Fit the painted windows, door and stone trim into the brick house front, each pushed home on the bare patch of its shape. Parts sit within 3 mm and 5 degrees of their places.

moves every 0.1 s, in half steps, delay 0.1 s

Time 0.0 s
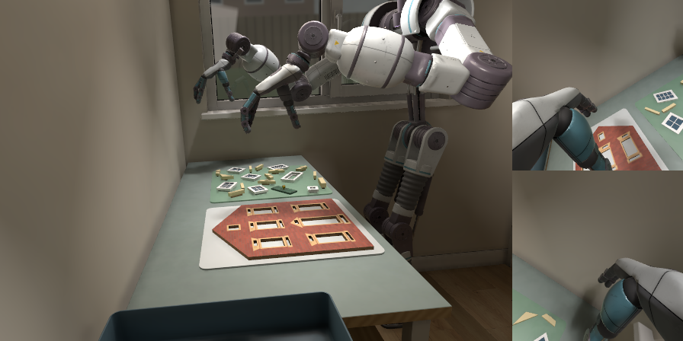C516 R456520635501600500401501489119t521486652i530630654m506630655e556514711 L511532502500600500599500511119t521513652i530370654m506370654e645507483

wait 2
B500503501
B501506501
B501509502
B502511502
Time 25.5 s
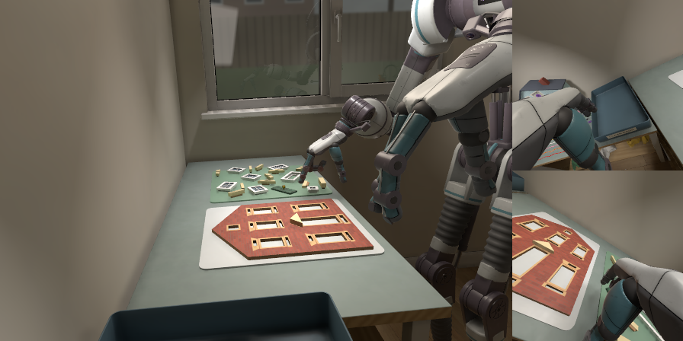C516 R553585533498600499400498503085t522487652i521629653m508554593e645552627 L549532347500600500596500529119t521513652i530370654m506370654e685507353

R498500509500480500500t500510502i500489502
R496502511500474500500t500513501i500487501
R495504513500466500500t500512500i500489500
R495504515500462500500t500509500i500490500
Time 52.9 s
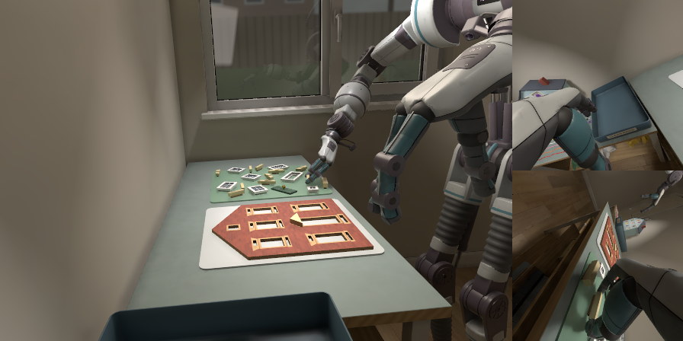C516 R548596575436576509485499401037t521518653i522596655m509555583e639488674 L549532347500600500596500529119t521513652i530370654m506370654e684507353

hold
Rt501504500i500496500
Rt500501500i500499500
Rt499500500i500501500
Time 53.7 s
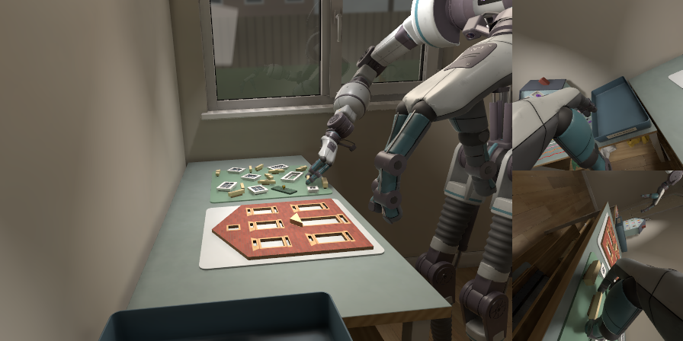C516 R549596575436576508485499401040t521517654i521598655m509555583e639488674 L549532347500600500596500529119t521513652i530370654m506370654e685507353

Rt500493500i500507500m500500503
Rt500492500i500509500m500499506
Rm500500507
Rt500497500m500500506
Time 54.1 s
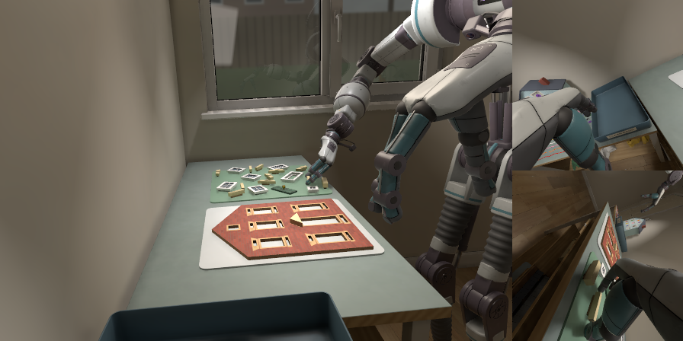C516 R549596575436576508485499401049t521511654i521605655m509554586e639488674 L549532347500600500596500529119t521513652i530370654m506370654e685507353

Rm500500504
hold
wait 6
R500498500
R500490500
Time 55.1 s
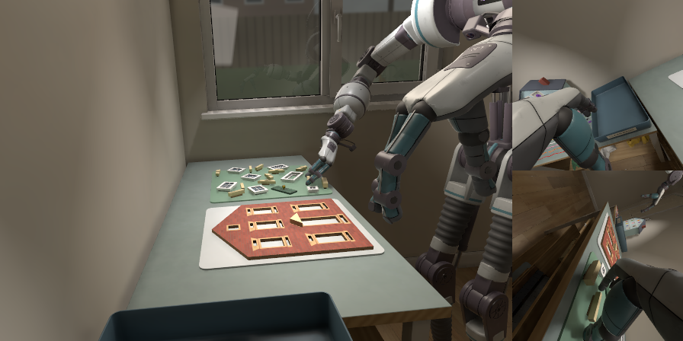C516 R549596575436576508485499401053t521508654i521608655m509554592e639488674 L549532347500600500596500529119t521513652i530370654m506370654e685507353

R500472500
R500456500500500498500
R498462498497500486500
R496478499497500476500
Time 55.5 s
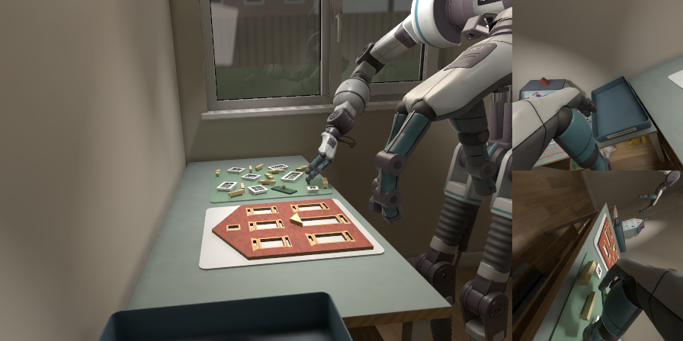C516 R549591576436577508485499401053t521508654i521608655m509554592e637483675 L549532347500600500596500529119t521513652i530370654m506370654e685507353

R492488500498500474500
R494492501499500478500
R497494503498500480500
R499494504498500480500
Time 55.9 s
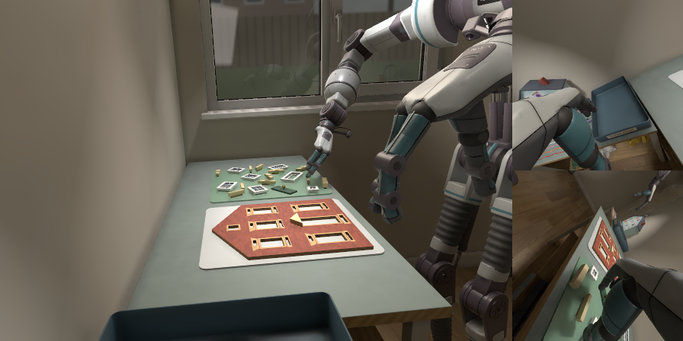C516 R548588575449586507485499401053t521508654i521608655m509554592e623469674 L549532346500600500596500529119t521513652i530370654m506370654e684507353

R497492505498500482500
R495492505498502482500
R497494503498502482500
R496494501498502480500
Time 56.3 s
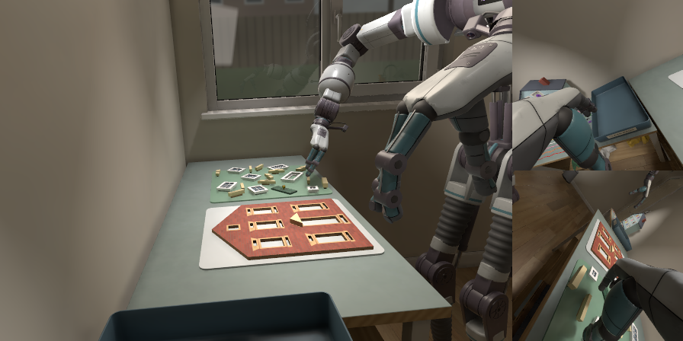C516 R548587576461592505485499401053t521508654i521608655m509554592e618464673 L549532347500600500596500529119t521513652i530370654m506370654e685507353

R496494501498500480500
R496494501495500479500
R496494501497500476500
R494492501495500470500
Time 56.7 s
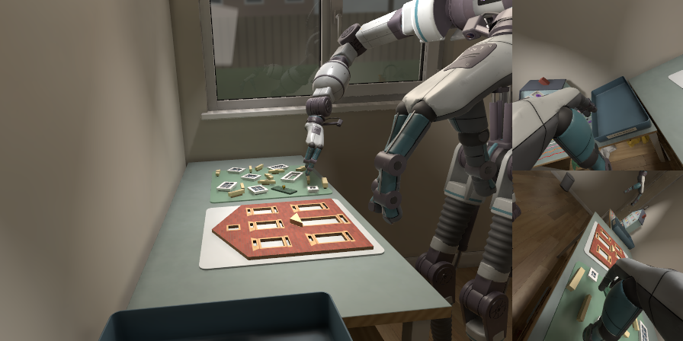C516 R548586576474596504485500401053t521508654i521608655m509554592e617464673 L549532347500600500596500529119t521513652i530370654m506370654e684507353

R494490499495500466500
R492490500495500466500
R494494499496500474500
R498498500
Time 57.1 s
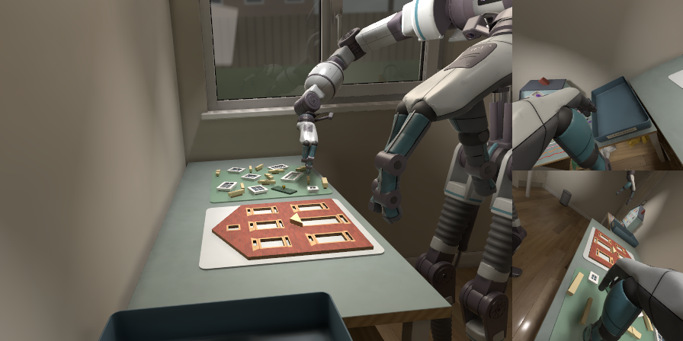C516 R548584576495600500485499401053t521508654i521608655m509554592e616469672 L549532347500600500596500529119t521513652i530370654m506370654e685507353

hold
hold
hold
R500500500
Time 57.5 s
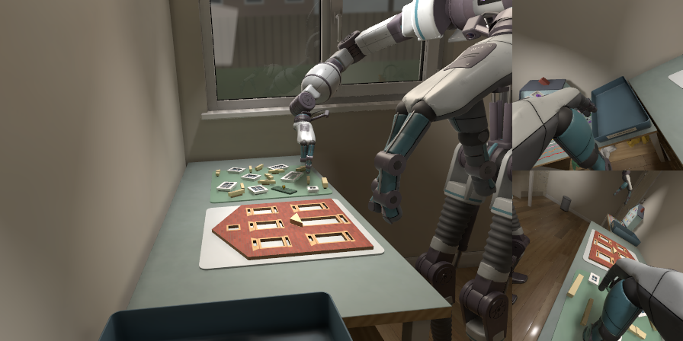C516 R548584576500600499485499401053t521508654i521608655m509554592e615472671 L549532347500600500596500529119t521513652i530370654m506370654e685507353

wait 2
Rm500500501
Rt500498500i501504500m500500507
Rt500491501i504511501m499506528
Rt500483499i506517500m497535552
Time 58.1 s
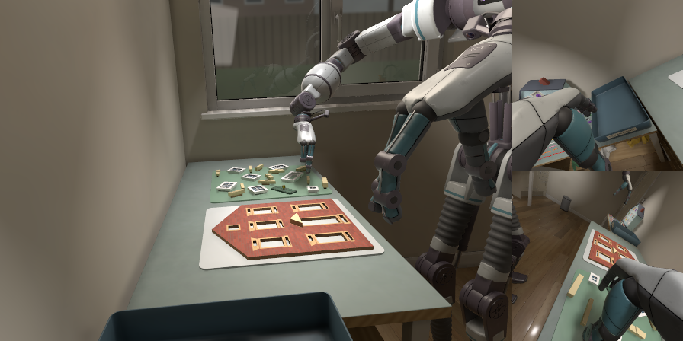C516 R548584576500600499485499401055t521507654i522610655m509554597e615472672 L549532347500600500596500529119t521513652i530370654m506370654e685507353

Rt500482498i507516499m497562553
Ri505510498m495566532
Rm501544509
Rm501521499
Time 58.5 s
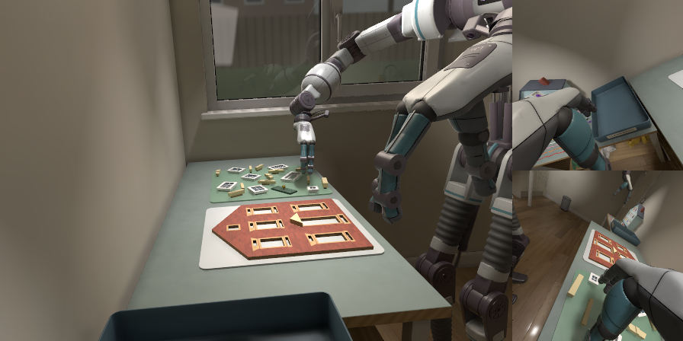C516 R548584576500600499485499401115t521487652i529628654m504617655e615472672 L549532347500600500596500529119t521513652i530370654m506370654e685507353

Rm502508499
hold
hold
R500500500500506500500
R500500500500514500500t500506501i500498500m500498500
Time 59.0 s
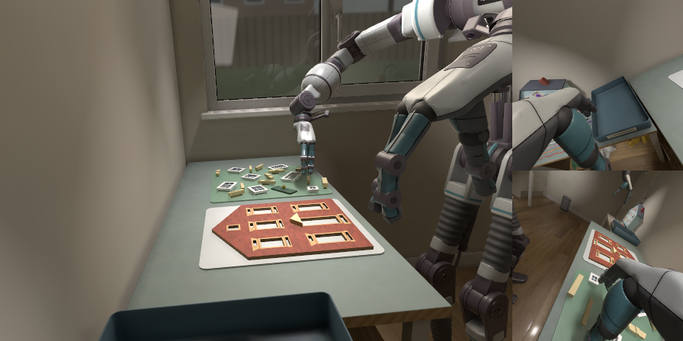C516 R548584576500600499485499401119t521486652i530628654m506630654e615472672 L549532347500600500596500529119t521513652i530370654m506370654e685507353

R500502500500522500500t500509501i500495500m500494500
R500502500500526500500t500511501i500492500m500491500
R502504502500532500500t500511500i500493499m500489500
R502504502500538500500t500511500m500489500
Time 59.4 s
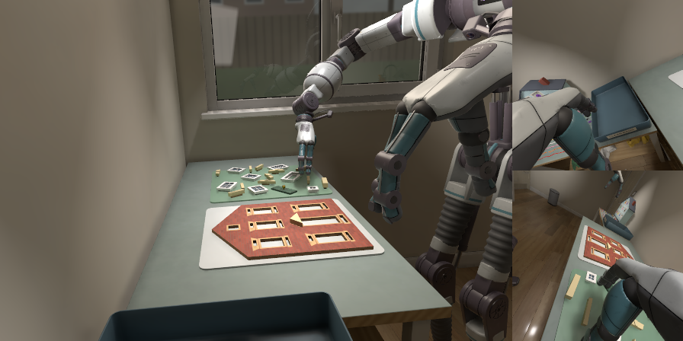C516 R547584576500600500471500404107t521495653i529621656m506625654e616469672 L549532347500600500596500529119t521513652i530370654m506370654e685507353

R502504500500538500500t500511500i500495499m500489500
R500502500500538500500t500511500i500493500m500489500
R502504500500536500500t500511500i500491500m500489500
R502504500498536500500t500511500i500489500m500489500e511502506
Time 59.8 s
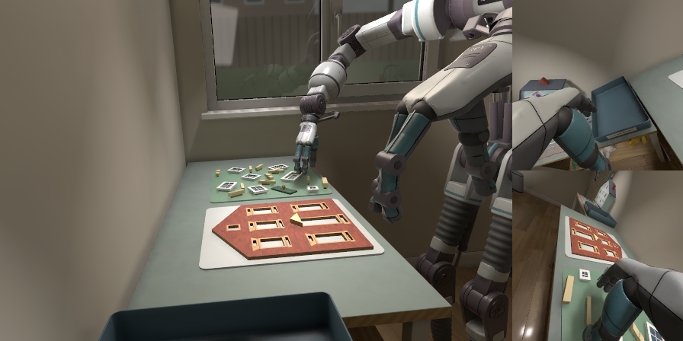C516 R548585576501600500447500415083t521509653i529613655m506611654e616465673 L549532347500600500596500529119t521513652i530370654m506370654e685507353

R500502500498536500500t500510500i500489500m500489500
R500504502500542500500t500509500i500489500m500489500
R500504498500542502500t500508500i500489500m500489500
R498502498500540502500t500508500i500489500m500489500
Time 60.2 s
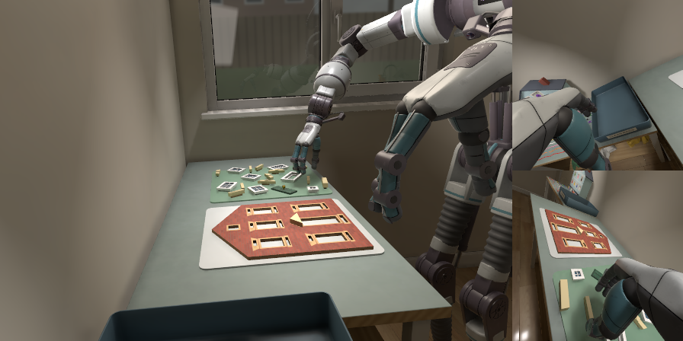C516 R548586577501600499427500432057t521521653i529599655m506597654e618466673 L549532347500600500596500529119t521513652i530370654m506370654e685507353

R498502498500540502500t500508500i500489500m500489500e519534502
R498504500500542500500t500509500i500489500m500489500
R502504502500542500500t500509500i500489500m500495500
R498502502500540502500t500503500i501494500m500495500
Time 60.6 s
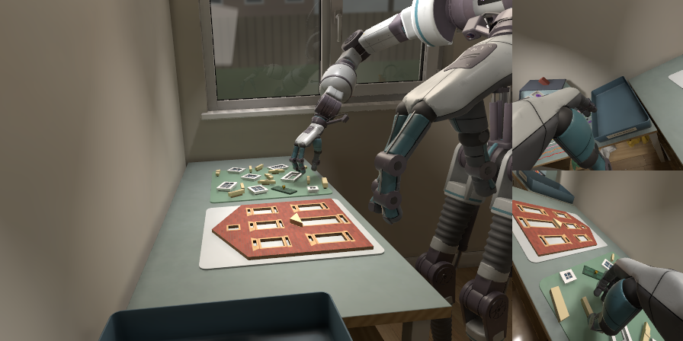C516 R548586576500600499411500455033t521531653i529585655m506583654e622472674 L549532347500600500596500529119t521513652i530370654m506370654e685508353

R500504500502540500500t500503500i501496500
R500506500502540500500t500500499m500499500
R500504500502540500500t500504499i500496499m500499500
R500504500500540500500t500502500i500499500
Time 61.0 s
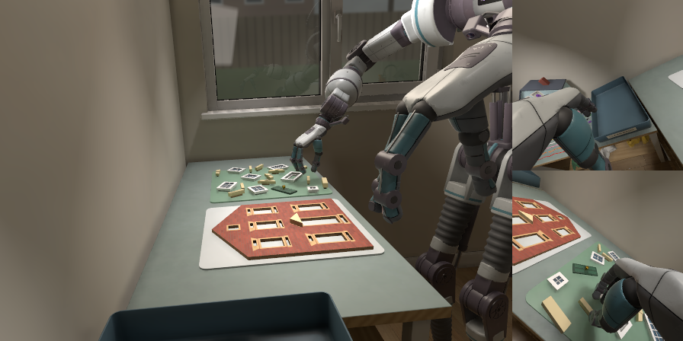C516 R547587577500600499402500483023t521536653i530578655m506579654e627484673 L549532347500600500596500529119t521513652i530370654m506370654e685507353

R500506500500536500500t500502500i500498500
R500506500502530500500t500503499i500498499m500498499
R500508500502522502500t500499500i500501500m500499500
R502510500502514500500t500500501m500500501
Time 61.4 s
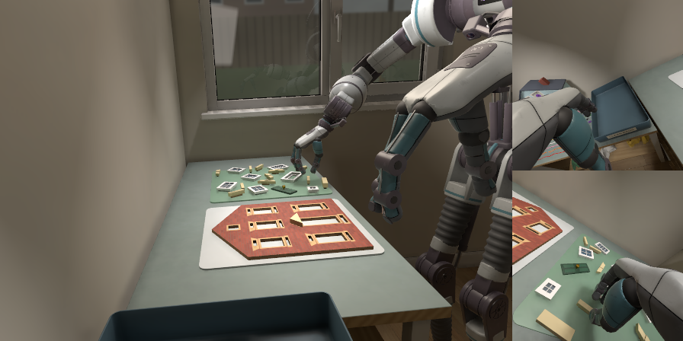C516 R547588577500600499400500508018t522538653i530576654m506578654e633497669 L549532347500600500596500529119t521513652i530370654m506370654e685507353

R500510500500506500500m500501501
hold
hold
hold
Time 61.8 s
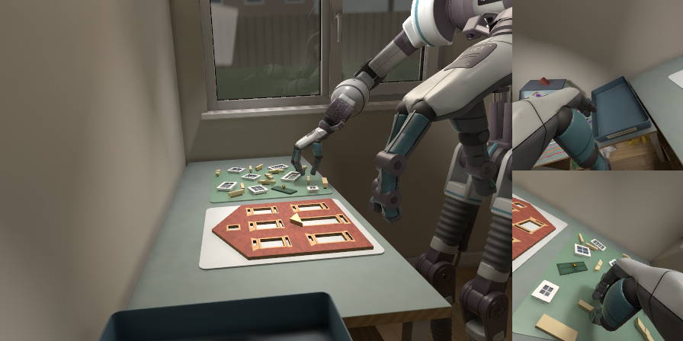C516 R547589577500600499401500514019t521538654i530577655m506578655e634502668 L549532347500600500596500529119t521513652i530370654m506370654e685507353

hold
R502506500
R504512499
R504520499502500500500
R502522500t500503500i500498500m500497500
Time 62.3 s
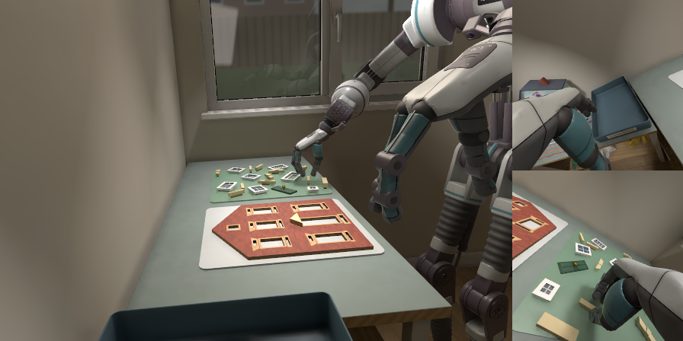C516 R548591577500600500401500514019t522538654i530578655m506578655e635503667 L549532347500600500596500529119t521513652i530370654m506370654e685507353

R500520500t500506500i500495500m500494500
R498514500t500506500
Rt500506500i500495500m500494500
R500504500t500503500i500494500m500494500
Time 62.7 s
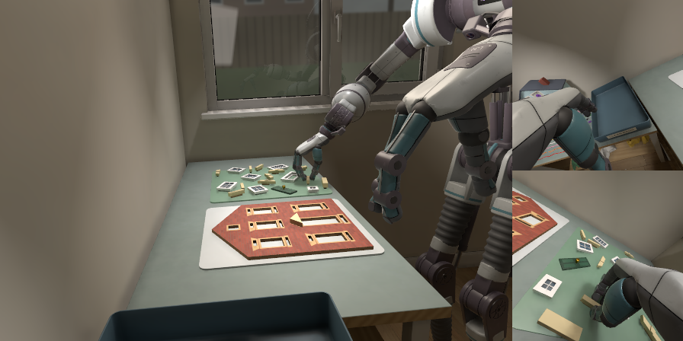C516 R548595577500600500401500514010t522543654i530573655m506573655e636506666 L549532347500600500596500529119t521513652i530370654m506370654e685507353

Rt500504499i500498499m500498499
Rt501511496i499495498m500497498
Rt502518494i499491496m500496497
Rt502519493i499489496m500494497
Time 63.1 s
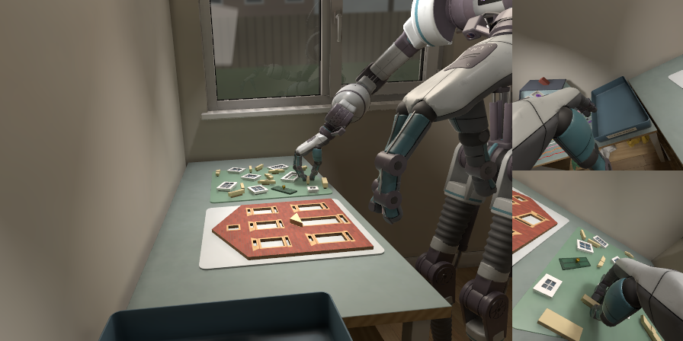C516 R548595577500600500401500514007t522545653i530572655m506571655e636506666 L549532347500600500596500529119t521513652i530370654m506370654e685507353

Ri500488496m501493497
Rt501518494
hold
hold
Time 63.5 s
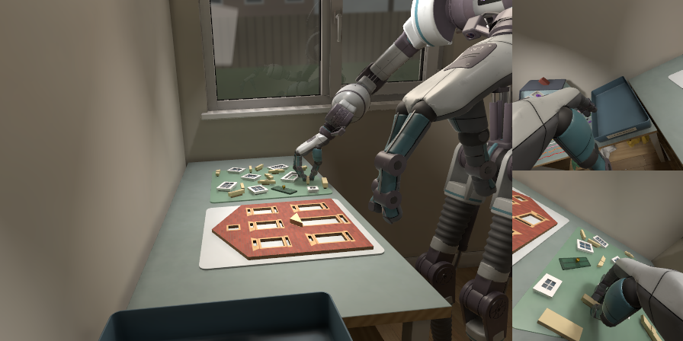C516 R548595577500600500401500514006t522546653i530572655m506571655e636507666 L549532347500600500596500529119t521513652i530370654m506370654e685507353

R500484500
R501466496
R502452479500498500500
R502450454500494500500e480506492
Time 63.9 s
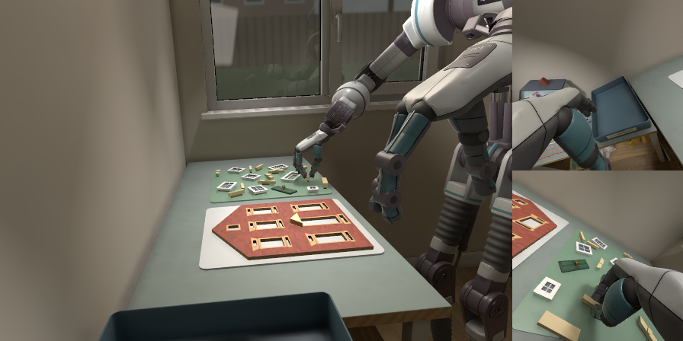C516 R548589575500600500401500514006t522546653i530572655m506571655e635504667 L549532347500600500596500529119t521513652i530370654m506370654e685507353

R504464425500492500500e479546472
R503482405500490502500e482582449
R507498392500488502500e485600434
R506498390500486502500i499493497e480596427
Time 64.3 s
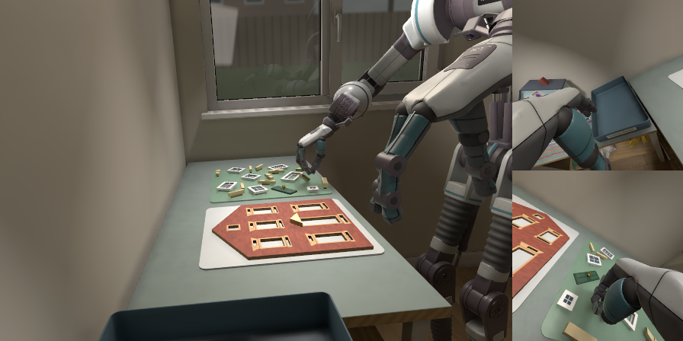C516 R549585561499600501400499508000t521554651i530567653m507566653e632513661 L549532347500600500596500529119t521513652i530370654m506370654e684507353

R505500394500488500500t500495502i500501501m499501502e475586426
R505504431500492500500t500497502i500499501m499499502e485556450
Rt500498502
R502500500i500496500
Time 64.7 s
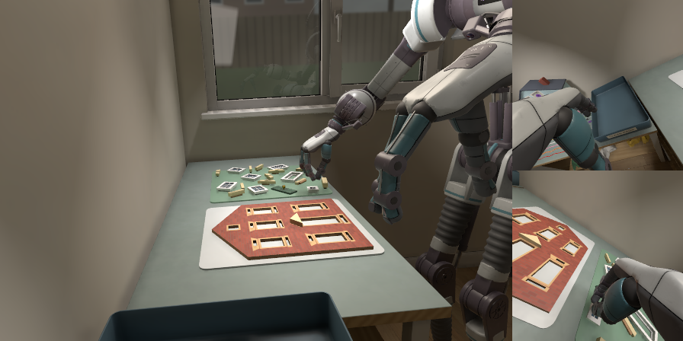C516 R549584543498600501400498501000t521551653i530568654m506566654e628530648 L549532346500600500596500529119t521513652i530370654m506370654e685507353

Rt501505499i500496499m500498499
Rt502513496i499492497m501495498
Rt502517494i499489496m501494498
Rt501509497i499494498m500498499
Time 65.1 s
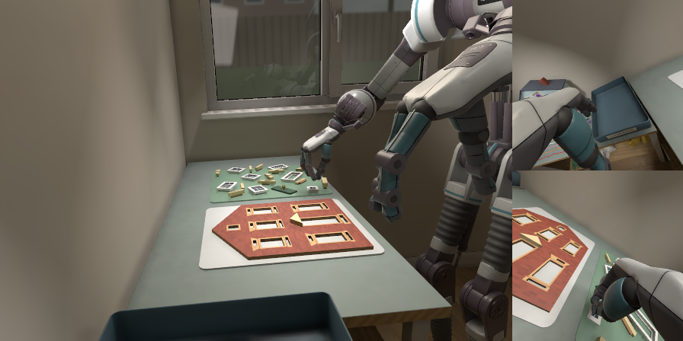C516 R550584543498600501400498501000t521553653i530566654m506563654e628530648 L549532347500600500596500529119t521513652i530370654m506370654e685507353

R497496507t501501499i500499499m500501500
R494492520t501500499i500499499
R491492541t501496500i501503500m500504501
R486496558t500486501i501513501m500513501
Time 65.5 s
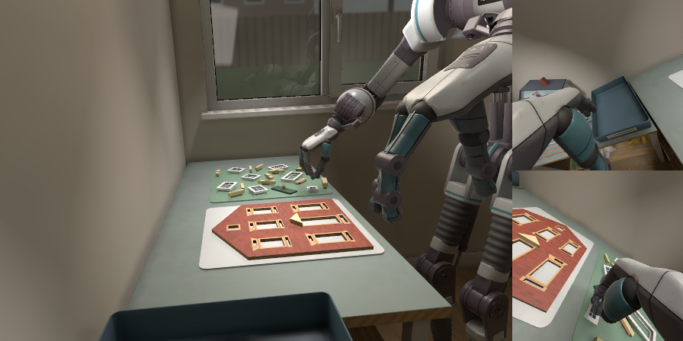C516 R549583545498600501400498501000t521551652i530566654m506563654e628528649 L549532346500600500596500529119t521513652i530370654m506370654e685507353

R482498576t500476501i500525502m500518501
R478500585t500477500i500518500m500522500
R477500591500500498500t500485500i499513500e499398562
R477500591i500504499m500510500e494392557
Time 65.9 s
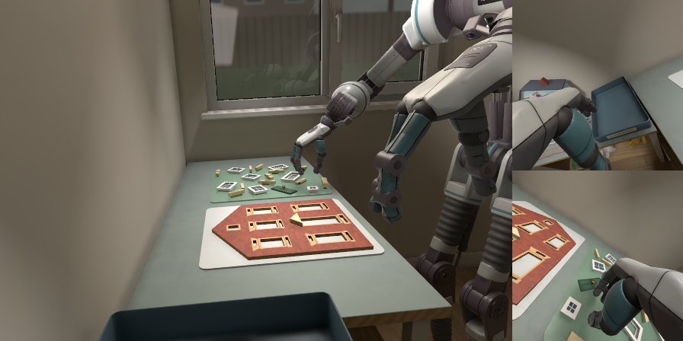C516 R545583561499600501400499501037t521529653i530588655m506585655e630515660 L549532347500600500596500529119t521513652i530370654m506370654e685507353

R475500592m500504500e493390551
R477500591500502498500
R479498582
R483500569
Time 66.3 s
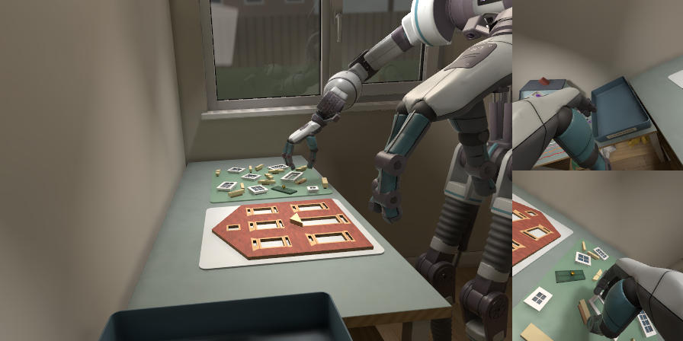C516 R540583580500600500400500502046t521525653i530591655m506591655e628492670 L549532347500600500596500529119t521513652i530370654m506370654e685508353

R487502550500500500500
R491500533
R495498515
hold
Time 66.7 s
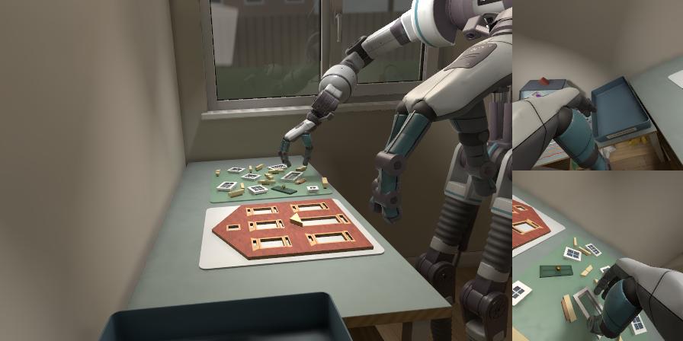C516 R538583589500600500400500501046t521525653i530591655m506591655e625477674 L549532347500600500596500529119t521513652i530370654m506370654e685507353

R500500502
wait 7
R500498500
hold
hold
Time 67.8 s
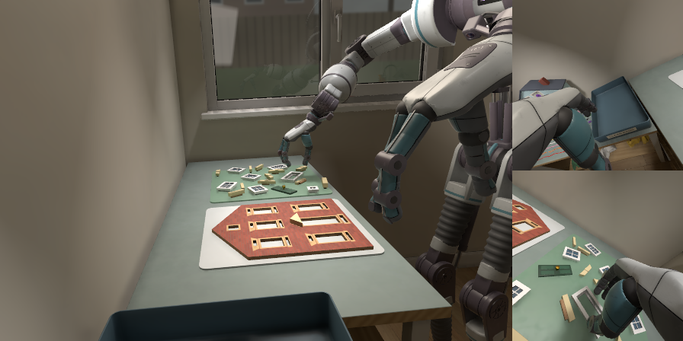C516 R538583590500600500400500502046t521525653i530591655m506591655e625476674 L549532347500600500596500529119t521513652i530370654m506370654e685507353

hold
R510504488500502500500
R523506474t500503500i500498500m500498500
R541510456500504500500t500506500i500494500m500495500
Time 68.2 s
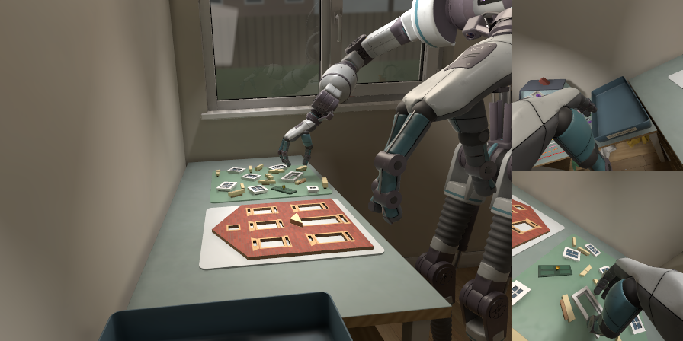C516 R538583589500600500400500502046t521525653i530591655m506591655e626477674 L549532347500600500596500529119t521513652i530370654m506370654e685507353

R554512441500508500500t500506500m500495500
R567516426500510500500t500505500i500494500m500495500e538604475
R572514418500510500500t500504500i500495500m500495500
R566512426500508500500t500501500i500498500m500499500
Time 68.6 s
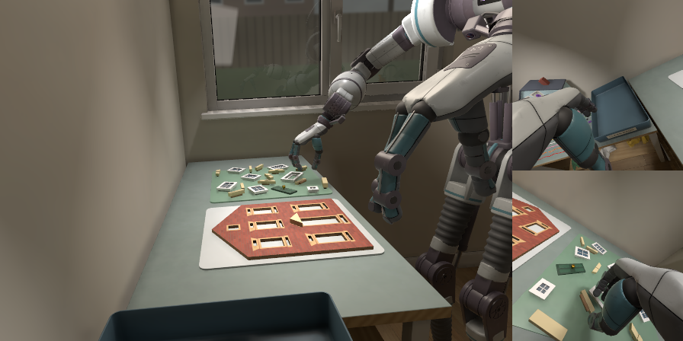C516 R549585578500600500400500507034t521531653i530585655m506586655e632493671 L549532347500600500596500529119t521513652i530370654m506370654e684507353

R556514438500506498500t501507499i499495499m500498499 L500502500
R536514459500504500500t500502500i500499500m500498500
R518514478t500504499i500496499m500498499
R509512494t500499500i500502500m500500501
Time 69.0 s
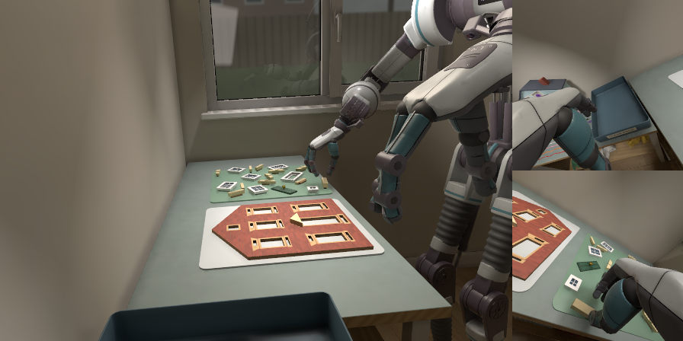C516 R560588565500600500401500512025t522536653i530580654m506583654e638511664 L549532347500600500596500529119t521513652i530370654m506370654e685507353

Rm500500501
R500502500m500500501
Rm500499500
hold
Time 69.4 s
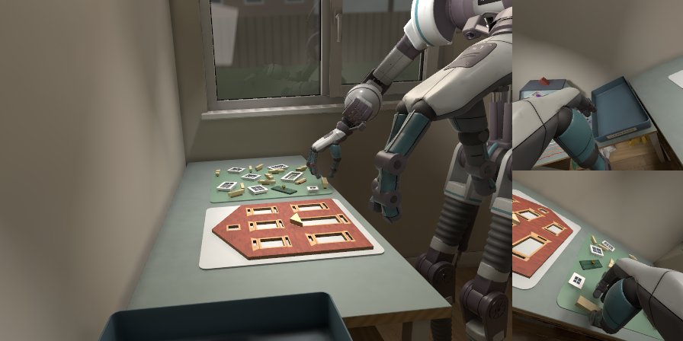C516 R561589564500600500401500512027t522535653i530582654m506582655e639513663 L549532347500600500596500529119t521513652i530370654m506370654e685507353

hold
hold
R500506502
R500514500500502498500
R500520500
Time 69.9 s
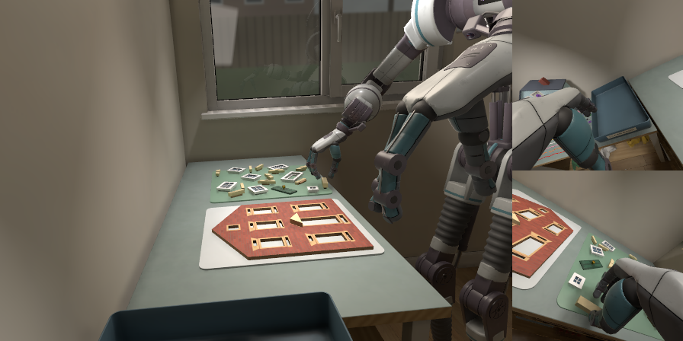C516 R561590564500600500401500512027t522535653i530582654m506581655e639513663 L549532347500600500596500529119t521513652i530370654m506370654e685507353

R500522500t500501500i500499500m500497499
R500518500t500504500i500496500m500494499
R502514500
R500508500i500496500m500496500
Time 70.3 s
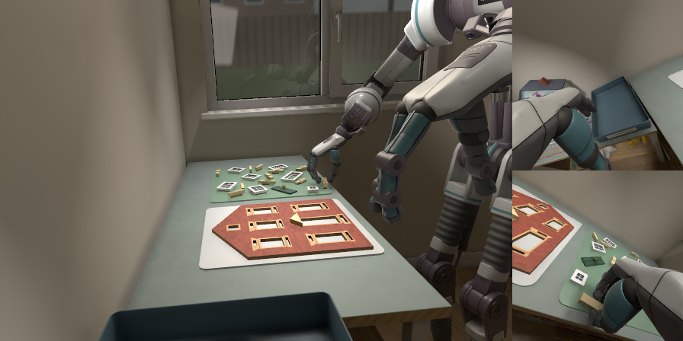C516 R561594564501600500401501513021t522537653i530580654m506577654e641515662 L549532347500600500596500529119t521513652i530370654m506370654e685507353

Rt500503500i500496500m500496500
Rt500503500i500496500m500496500
R500500500t500499500i500496500m500501500
Rt500502500i500499500m500500499
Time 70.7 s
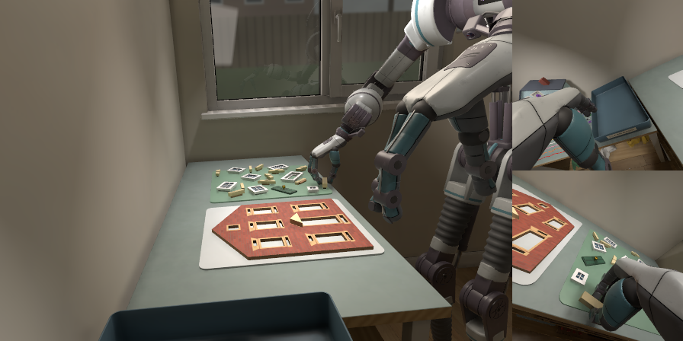C516 R561595564501600500401501513016t522539653i530576655m506574654e641516661 L549532347500600500596500529119t521513652i530370654m506370654e685507353

Rt500509498i500495499m500498499
Rt501517495i500492497m500495498
Rt502517494i500490496m500494498
Rt502517495i500489496m500493498
